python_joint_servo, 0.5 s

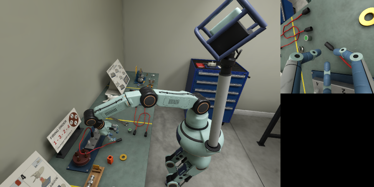R joints -20 62 42 -13 100 -19, 534 146 78, -41 -35 -84, 64 55 -54, 36, tips 0 -26 146, 23 13 146, -22 13 146. Torso joints 286. Base. Camera 310 907 857, 6 -86 -50, -100 -8 2
arm.servo_j([-0.342, 1.090, 0.735, -0.228, 1.738, -0.339])
arm.gripper.move(0.036)
arm.move_thumb(0.000, -0.026, 0.146)
arm.move_index(0.023, 0.013, 0.146)
arm.move_middle(-0.022, 0.013, 0.146)
torso.move(0.286)
base.move(0.000, 0.000, 0.000)

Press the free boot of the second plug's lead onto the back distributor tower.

arm.servo_j([-0.358, 1.231, 0.561, -0.276, 1.871, -0.343])
arm.move_thumb(0.000, -0.027, 0.146)
arm.move_index(0.023, 0.012, 0.146)
